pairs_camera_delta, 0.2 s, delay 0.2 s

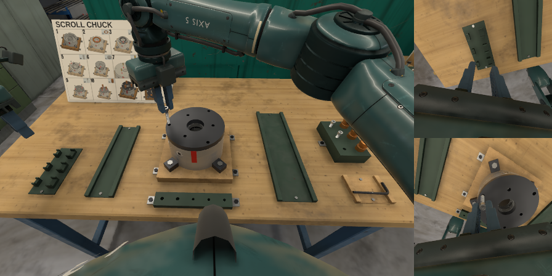R -103 -80 460, 1 68 73, 77 -47 43, 12. L -433 -21 435, 0 67 74, 86 38 -35, 29. Base. Head 2 47. Camera 1331, 0 -68 -73

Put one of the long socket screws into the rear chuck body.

R: position x=+1 y=+7 z=+7 grip=-12 | L: position x=+0 y=+0 z=+0
